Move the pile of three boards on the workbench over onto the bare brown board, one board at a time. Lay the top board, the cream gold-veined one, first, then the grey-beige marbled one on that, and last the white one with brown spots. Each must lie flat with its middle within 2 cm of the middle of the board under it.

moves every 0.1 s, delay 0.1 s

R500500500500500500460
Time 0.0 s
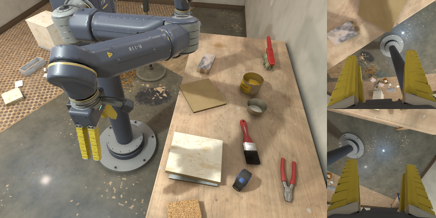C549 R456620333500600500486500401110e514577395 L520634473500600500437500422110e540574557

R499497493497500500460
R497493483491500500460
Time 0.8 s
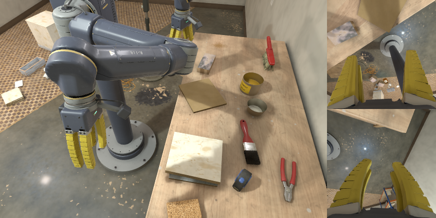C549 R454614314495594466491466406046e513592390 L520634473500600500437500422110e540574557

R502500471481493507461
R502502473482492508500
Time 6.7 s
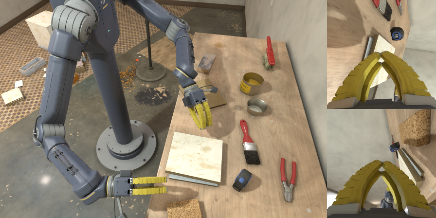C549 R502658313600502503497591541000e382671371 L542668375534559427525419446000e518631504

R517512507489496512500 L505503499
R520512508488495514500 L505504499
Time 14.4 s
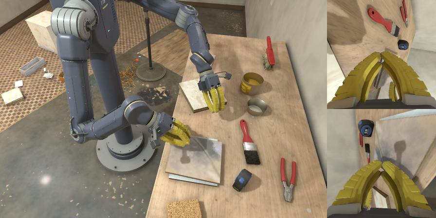C549 R522668357580557484444582512000e409687387 L558668396530564429525423441000e531623524

R499500445499487497500e489477467 L484500467497498498500
R499501445499487497500e494477469 L485501466497498498500
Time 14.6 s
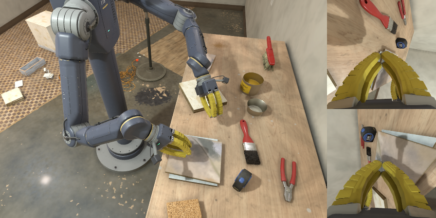C549 R522668346583556491445583507000e406682378 L555668389531563428525422443000e528624518

R499505446499488497500e499479472 L485505467497499499500
R500510451500489497500e505483478 L486510470497499499500
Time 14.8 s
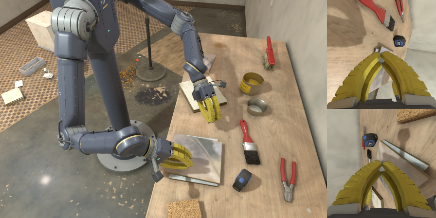C549 R522668334584554499446584501000e404677372 L552668382533561428525421445000e525625512

R500516466500492497500 L490516479
R500520482 L494520489
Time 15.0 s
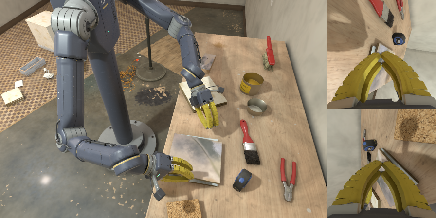C549 R522670324585552506448585497000e405673367 L549671376533559427525419446000e521628506

R500516495499499500500 L499514497
hold
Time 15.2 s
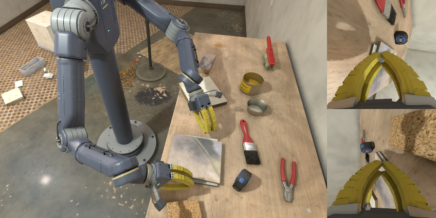C549 R522675322586551507449586496000e406673366 L548675374534559427525419446000e518630503

hold
hold
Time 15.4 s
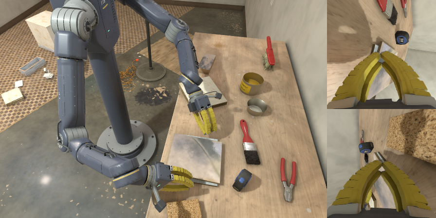C549 R522675322586551507449586496000e406673367 L548676374534559427525419446000e517631503

hold
hold
R500505501 L500505499
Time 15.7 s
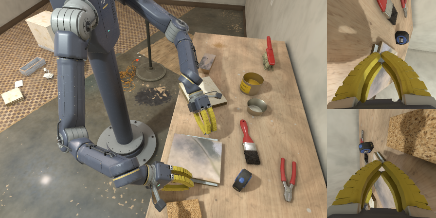C549 R522675322585551507449586496000e406673367 L548675374534559427525419446000e517631503

R500509502 L500510499
R500513502 L499513498
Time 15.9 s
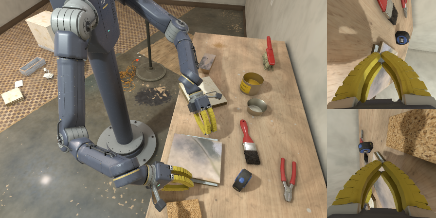C549 R522677322585551507449586496000e406673367 L548677374534559426524419446000e517631503

R501513502 L499513498
R501509504 L499509496
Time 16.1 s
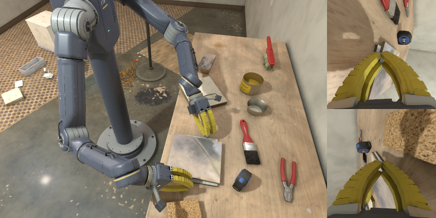C549 R522679322585551507449586496000e406674368 L548679374533559426525419446000e516633502

R502503505 L499503495
R502500506 L498500495
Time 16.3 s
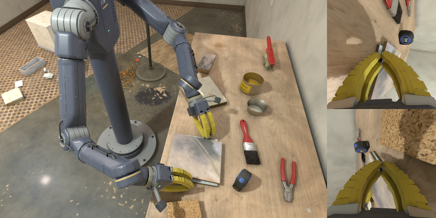C549 R522681323585551507449586496000e407675369 L548681373534559426524419446000e515634501

R502500506 L498500495
L499500496
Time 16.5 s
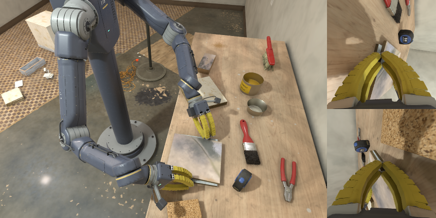C549 R523681324585552507449586496000e407676370 L547681372534559427525419446000e514634500

hold
hold
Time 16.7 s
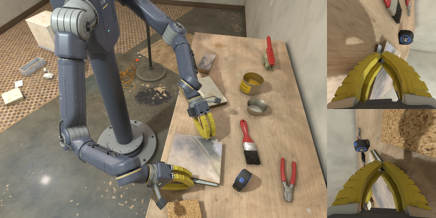C549 R523681325585552507449586495000e406676370 L548681372534559427525419446000e514633499

hold
R501496502 L497496497
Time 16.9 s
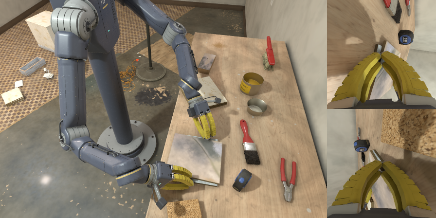C549 R523681325585552507449586495000e406676370 L548681372534559427524419446000e514633499

R501492502e502500499 L497493497
R502489502 L497489497
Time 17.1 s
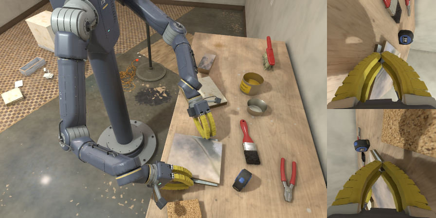C549 R523680325585552507448586495000e406676370 L548680372534559427524419446000e514633499

R502490503 L498489497
hold
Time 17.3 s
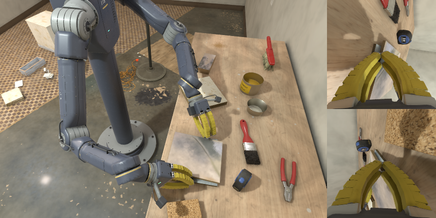C549 R523678325585552507448586495000e407675369 L548678372534559427524419446000e515632500

R501497502
L496498497
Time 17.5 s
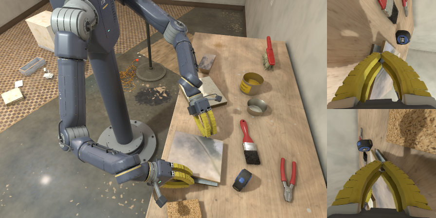C549 R523677325585552507448586495000e406675369 L548677372534559427524419446000e515631500

hold
hold
